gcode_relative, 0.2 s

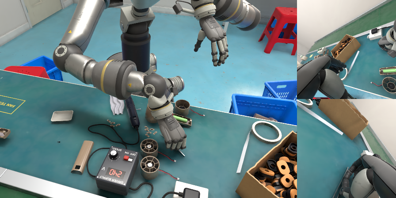R 719 -221 762, 0 0 -100, 99 12 0, 0, tips 14 33 90, 16 45 91, 6 36 56, -8 34 51, -18 33 46. L 597 -35 967, 0 0 -100, -100 0 0, 81, tips 13 10 103, 18 -89 104, 3 -90 105, -11 -90 102, -24 -88 86. Camera 1040 -505 1316, -65 38 -65, 50 87 2

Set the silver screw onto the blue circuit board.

T1 G91 G1 X-0.1 Y0.1 Z7.3
T1 M100 (ring) -1.0 0.9 -0.5
